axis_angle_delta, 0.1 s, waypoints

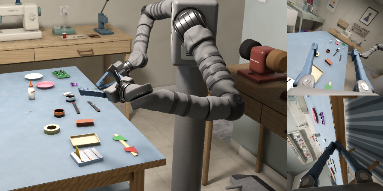R 458 -186 12, 78 41 -47, -42 -22 -88, 0. L 380 438 253, 67 -74 -7, -69 -65 32, 124. Camera 171 1908 765, 3 -93 -36, -100 -3 2

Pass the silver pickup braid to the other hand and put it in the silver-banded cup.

right position: 0.0 0.0 0.1
left position: 0.1 -0.4 -0.1; gripper: 8.4
